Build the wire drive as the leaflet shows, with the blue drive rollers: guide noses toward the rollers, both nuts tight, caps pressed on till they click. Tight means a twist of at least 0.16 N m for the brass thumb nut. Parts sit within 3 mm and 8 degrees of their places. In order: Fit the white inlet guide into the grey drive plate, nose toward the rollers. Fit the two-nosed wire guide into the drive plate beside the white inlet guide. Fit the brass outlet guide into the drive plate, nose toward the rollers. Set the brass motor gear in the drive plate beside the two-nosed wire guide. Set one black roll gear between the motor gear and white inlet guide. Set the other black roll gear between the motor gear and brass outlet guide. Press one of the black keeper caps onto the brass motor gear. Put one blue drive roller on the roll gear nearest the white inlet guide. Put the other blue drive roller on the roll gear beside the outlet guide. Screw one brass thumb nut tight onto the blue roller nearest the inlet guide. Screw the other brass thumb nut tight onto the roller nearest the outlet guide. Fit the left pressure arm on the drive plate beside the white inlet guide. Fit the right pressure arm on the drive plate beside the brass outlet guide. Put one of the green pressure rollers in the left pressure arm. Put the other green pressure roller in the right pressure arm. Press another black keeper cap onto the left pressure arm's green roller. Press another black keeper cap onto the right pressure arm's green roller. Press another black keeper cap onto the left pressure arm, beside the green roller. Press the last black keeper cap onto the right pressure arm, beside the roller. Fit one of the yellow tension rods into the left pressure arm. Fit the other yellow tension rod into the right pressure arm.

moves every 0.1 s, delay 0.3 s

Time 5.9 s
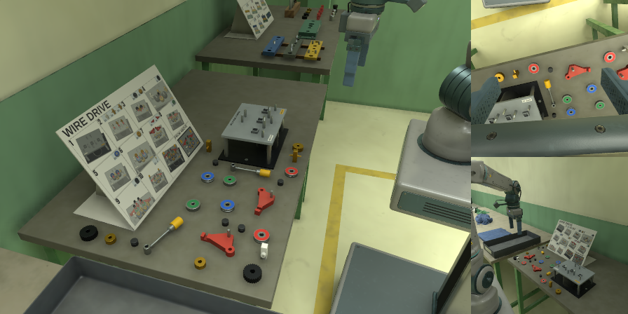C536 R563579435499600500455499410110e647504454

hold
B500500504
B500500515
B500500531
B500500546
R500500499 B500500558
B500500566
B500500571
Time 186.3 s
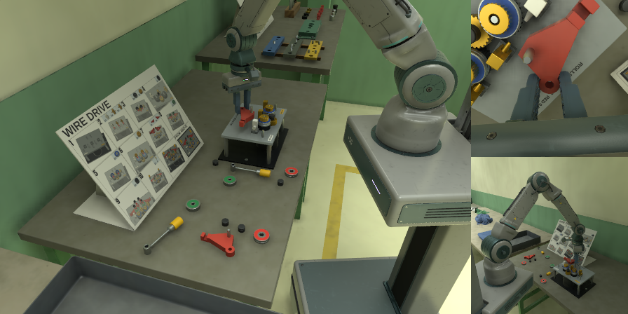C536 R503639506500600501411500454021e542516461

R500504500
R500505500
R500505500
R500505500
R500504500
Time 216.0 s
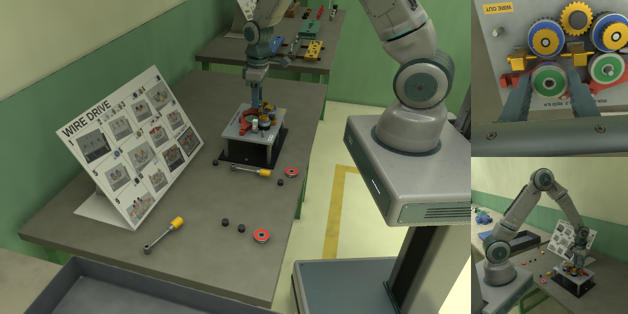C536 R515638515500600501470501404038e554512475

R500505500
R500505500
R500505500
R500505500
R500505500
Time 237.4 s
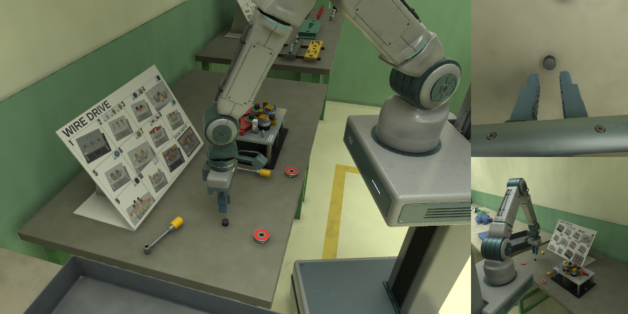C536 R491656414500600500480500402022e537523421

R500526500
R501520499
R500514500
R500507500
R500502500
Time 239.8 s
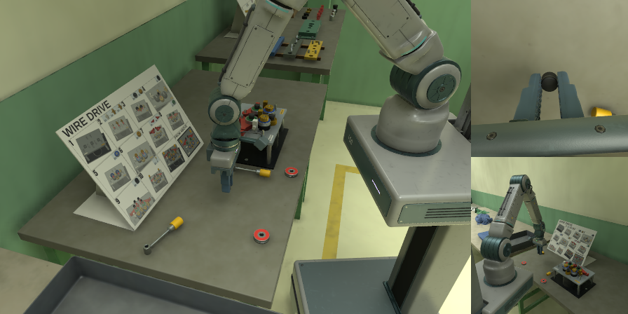C536 R493650430499600500478500402017e539518429

R506480555501502499500
R507482556501503499500
R507484556
R507485557500502500500
R507487557
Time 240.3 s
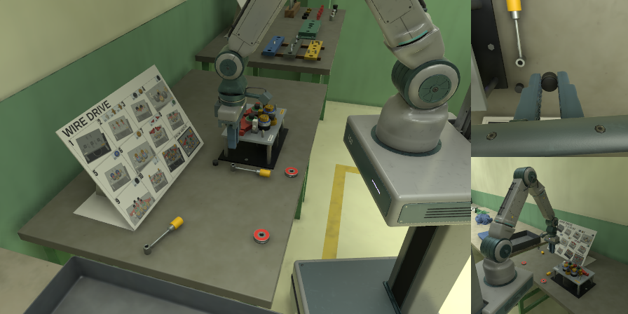C536 R497637459500600500475500403017e548509446

R507491557501502500500
R506496557
R506505552500502500500
R505514543
R503520525
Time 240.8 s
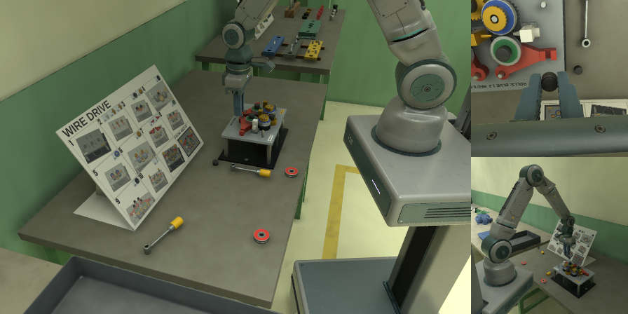C536 R501630494500600501471501404017e553508462

R501521508
R500514500
hold
hold
hold
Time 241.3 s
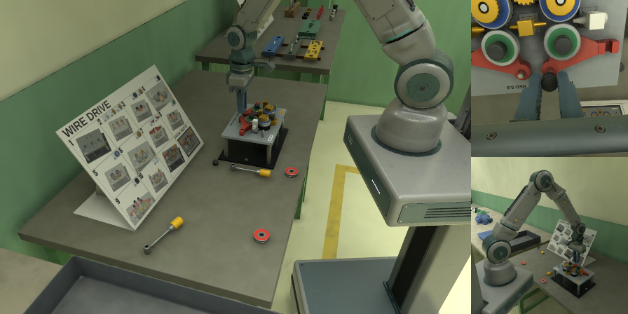C536 R503639506500600501470501405017e549513471

R500501499
R501502499
R501504499
R500504500
R499504500
R499505500
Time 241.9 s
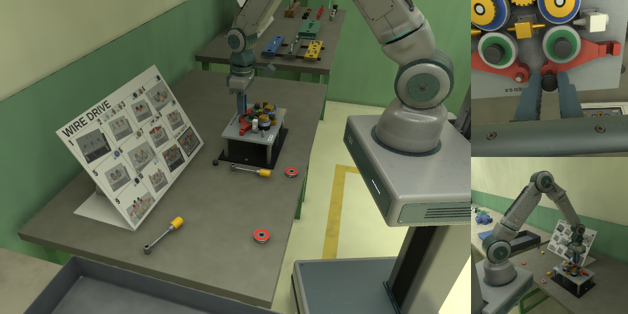C536 R503640505500600501470501405017e549514471

R500506500
R500506500
R500506500
R500506500
R500506500
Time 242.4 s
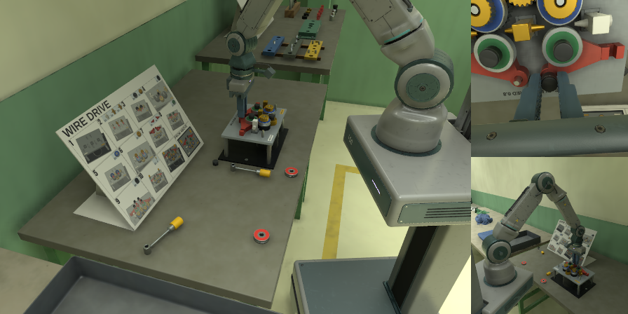C536 R503642506500600501470501405017e547515472

R499500500
R500500500
hold
hold
hold
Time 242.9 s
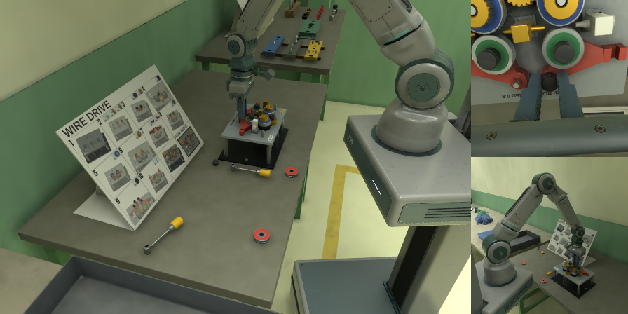C536 R503643506500600501470501405017e547516472

hold
R500500499501500500515
R500500499501500500506
hold
hold
hold
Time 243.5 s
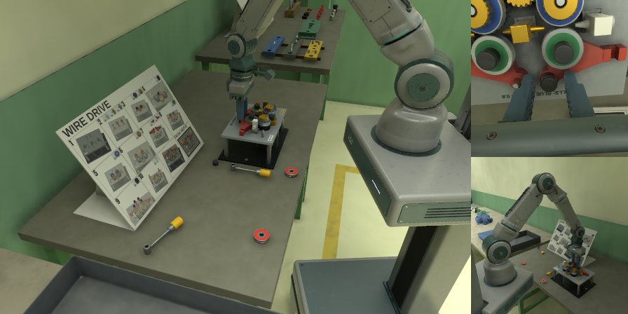C536 R503643505500600501470501405029e547516472

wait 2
R500488500
R499475499500498500500
R495466493500488500500
R488465485499476500500
R479476475499466500500
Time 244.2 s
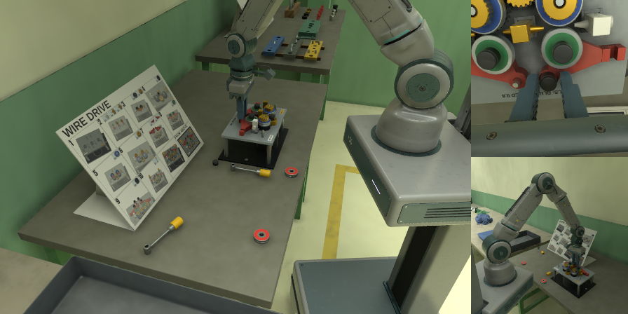C536 R503641505500600501470501405023e548515471

R474491467500460500500
R472506465500457499500
R475516468499456499500
R478524473499457500500
R482530477499457500500
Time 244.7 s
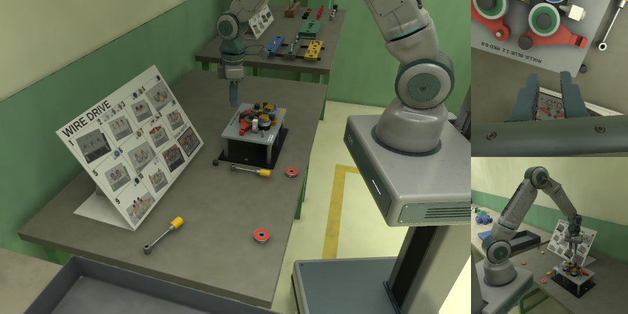C536 R495628495499600501518501402023e553509467

R485538481499457500500
R489544486499459500500
R494540491499468501500
R498531496499478501500
R500516498500489501500
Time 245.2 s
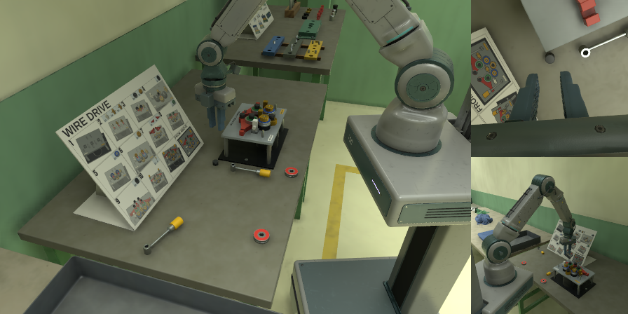C536 R483642481501600500585499447023e542520471

R500505500
R500500500500500500500
hold
hold
R500510500500500500509
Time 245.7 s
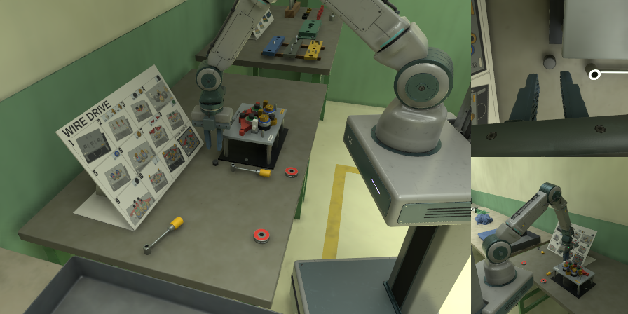C536 R481656478500600500598500480023e536528475

R500521500501500500500
R500527500
R500526500
R501521500500501501500
R500514500
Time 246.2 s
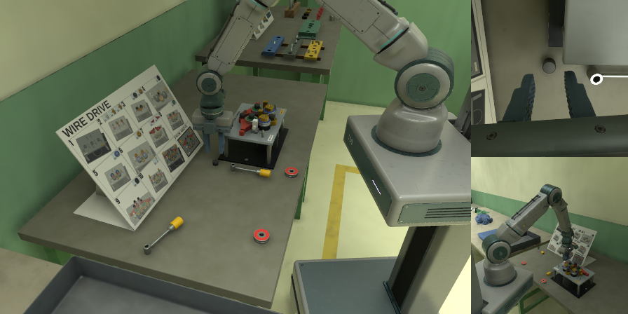C536 R481660479501600500598499480032e533531475

R500507500
R500502500
hold
hold
R500500500500500500468
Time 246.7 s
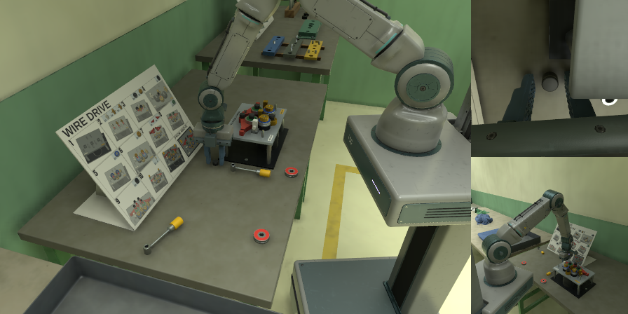C536 R481670479500600500598500479032e529538476

hold
hold
hold
hold
hold
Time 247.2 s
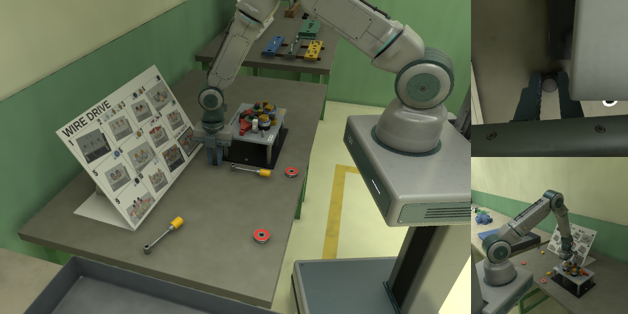C536 R481670479500600500598500479017e529538476

R500486500500502500500
R500471501500507500500
R499456503500517500500
R498448506500526499500
R497444512500533499500
R497445519500537500500
R499450528500540500500
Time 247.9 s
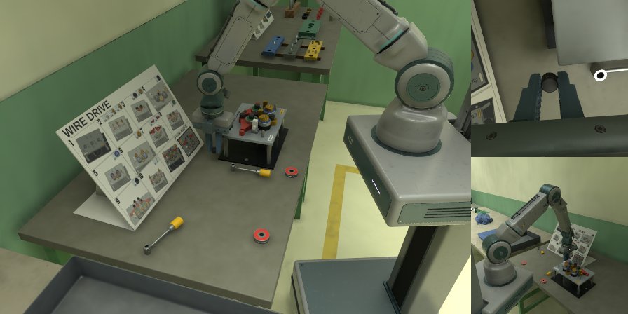C536 R481656480499600500592501462017e534530474

R503457536500541499500
R512470543500542499500
R523483546501541500500
R534498542501539500500
R541509535500536500500
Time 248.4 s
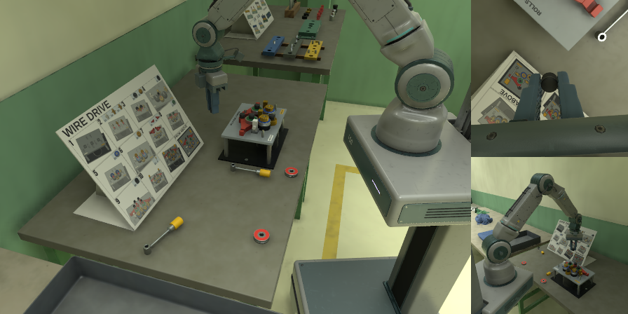C536 R482629494500600500543500410017e545516470

R543518526500530500500
R539522518501523500500
R524523508501513500500
R508522502500505500500
R501514500
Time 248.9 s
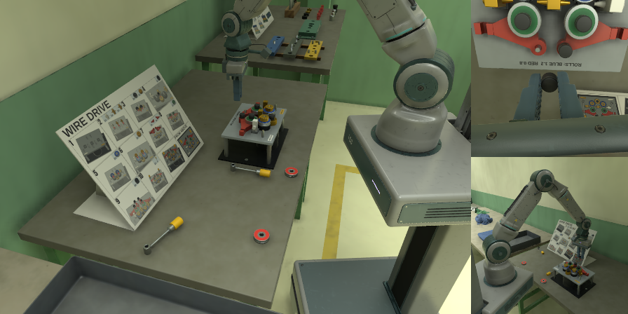C536 R502632513500600500478500402017e552513473

hold
hold
hold
hold
hold
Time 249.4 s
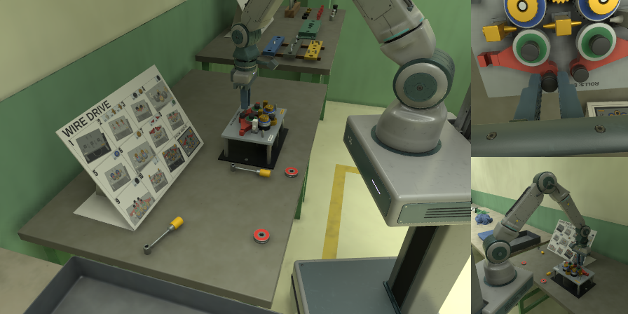C536 R506639514499600501470500405017e550515476

R500501500
R500504501
R499506501
R499505500
R499504500
R500505500
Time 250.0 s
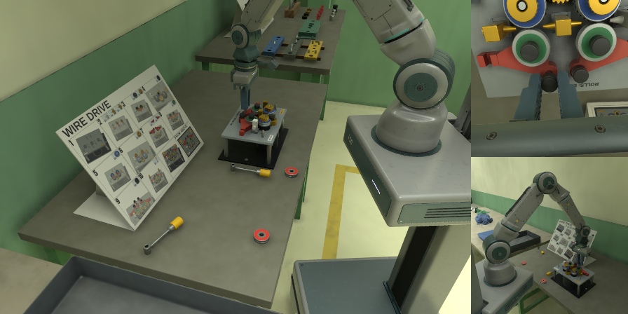C536 R506640514500600501470500405017e550515476

R500506500
R500506500
R500505500
R500506500
R500507500
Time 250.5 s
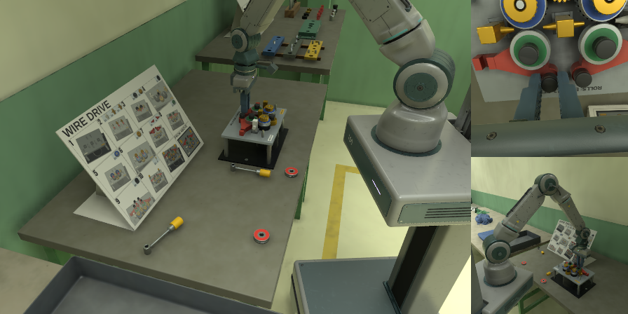C536 R506643514500600501470500405017e548517477

R499500500
hold
hold
hold
hold
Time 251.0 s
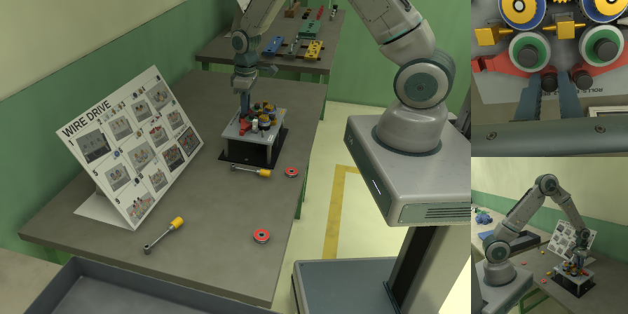C536 R506643514500600500470500405017e548517478

hold
R499500500500500500514
R499500500500500500505
hold
hold
hold
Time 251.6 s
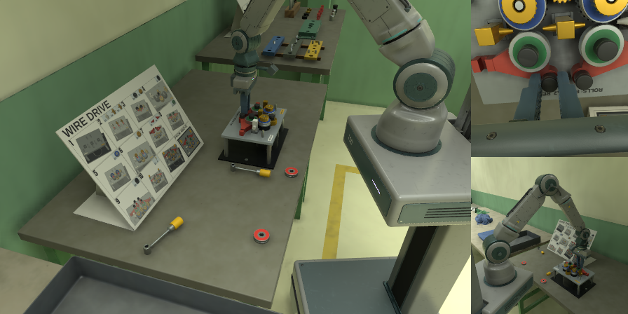C536 R506643514500600500470500405029e548517478

hold
hold
R500486500
R499474498500501500500
R490472484500506500500
R480477468500512499500
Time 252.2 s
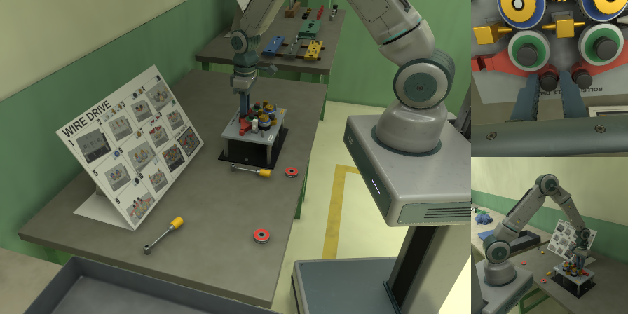C536 R505643514500600500470500405022e548517478

R472487456500516499500
R470495450500519500500
R470501447500522500500
R469503446501524500500
R470505445501525500500
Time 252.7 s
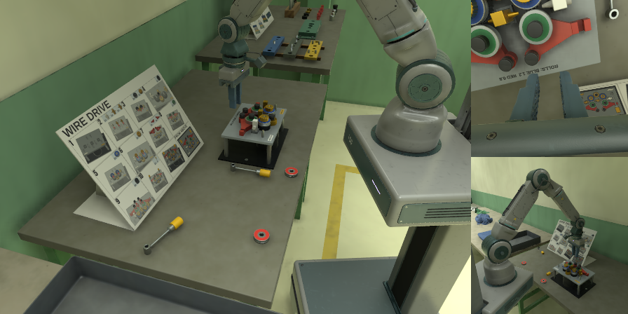C536 R496631499500600500452500412022e549512466

R471507445500526500500
R472508446500527500500
R472508446500528500500
R472509445500528501500
R473510445500529501500
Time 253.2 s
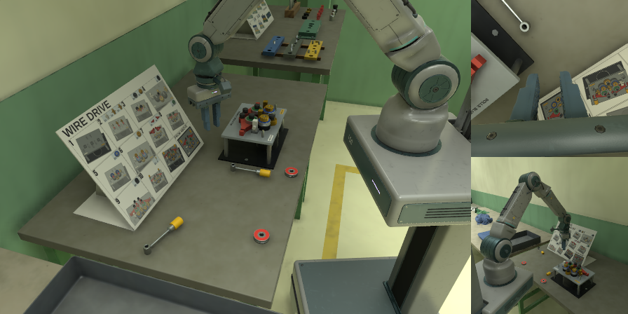C536 R479634470500600501418501443022e540516447

R474511444500529501500
R475512444500528500500
R476513444500527500500
R476513445500526501500
R477514444500525501500
